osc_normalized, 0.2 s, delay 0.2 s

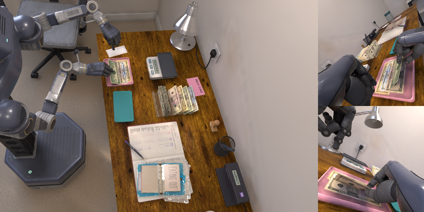R 441 221 41, 70 10 -71, 72 -11 69, 0, tips 15 40 125, 17 53 126, 6 44 74, -10 40 66, -21 39 60. L 461 342 97, 25 -34 -91, -57 71 -42, 0, tips 21 -44 80, 17 -47 124, 6 -43 75, -10 -41 66, -22 -39 60. Base. Camera 447 -671 1317, 17 46 -87, 99 -9 14

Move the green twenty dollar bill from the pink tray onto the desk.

[0.003, -0.008, 0.106, -0.004, 0.028, 0.000, 1.00, 0.000, 0.000, 0.000, 0.000, 0.000, 0.000, 0.000, 0.000, -0.009, -0.004, 0.000, -0.015, -0.001, 0.000, -0.006, 0.000, 0.000, 0.000, 0.000, 0.000, 0.000, 1.00, 0.000, 0.000, 0.000, 0.000, 0.000, 0.000, 0.000, 0.000, 0.000, 0.000, 0.000, 0.000, 0.000, 0.000, 0.000, 0.000, 0.000, 0.000]
